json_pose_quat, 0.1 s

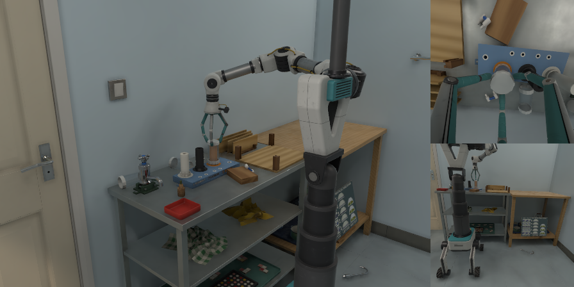R 621 -63 960, 1 -1 -100, 39 92 0, 56, tips 0 -35 198, 30 18 199, -29 16 199. Base. Camera -604 1181 1506, 66 -68 -30, -72 -69 -1
{"arm": {"position": [0.621, -0.063, 0.960], "rotation": [0.007, 0.199, 0.980, -0.004], "gripper": 0.056, "thumb": [0.000, -0.035, 0.198], "index": [0.030, 0.018, 0.199], "middle": [-0.029, 0.016, 0.199]}, "base": [0.000, 0.000, 0.000]}

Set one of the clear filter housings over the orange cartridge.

{"arm": {"position": [0.622, -0.063, 0.959], "rotation": [0.004, -0.091, 0.996, -0.004], "gripper": 0.058, "thumb": [0.000, -0.036, 0.198], "index": [0.031, 0.018, 0.199], "middle": [-0.029, 0.018, 0.199]}}
